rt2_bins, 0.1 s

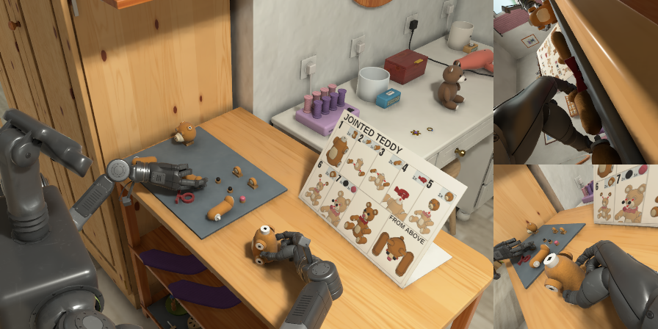R 549 18 46, -49 76 -42, 84 54 0, 30, tips 15 15 124, 15 75 125, 6 45 63, -10 43 56, -22 42 51. L 498 397 45, 91 29 -31, -31 95 -3, 96, tips 15 12 123, 24 -104 125, 6 -106 125, -10 -40 66, -21 -40 59. Base. Camera 27 -764 1028, 40 69 -61, 86 -51 -1

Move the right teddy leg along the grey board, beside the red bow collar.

0 128 128 128 128 128 128 215 128 128 128 128 128 128 128 128 128 128 128 128 128 128 128 124 127 138 128 128 128 0 128 128 128 128 128 128 128 128 128 128 128 128 128 128 128 128 128 128
